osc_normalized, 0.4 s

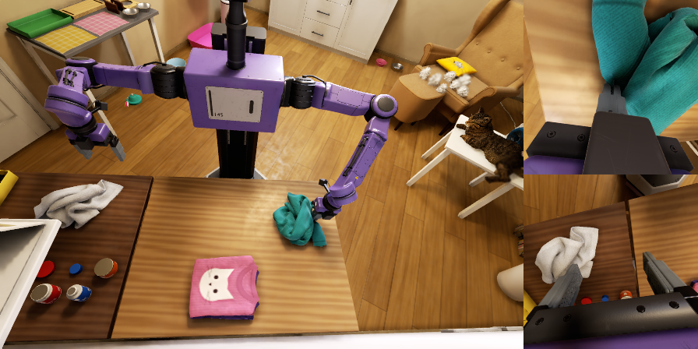R 341 -404 244, 0 0 -100, 0 100 0, 94. L 421 343 16, 1 -21 -98, 3 -98 21, 2. Base. Camera 817 48 883, -56 8 -82, -1 100 10

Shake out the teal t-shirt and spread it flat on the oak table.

[0.000, 0.000, 0.000, 0.000, 0.000, 0.000, -1.00, 0.002, -0.008, 0.155, -0.003, -0.027, 0.041, 0.99, 0.000, 0.000, 0.000]
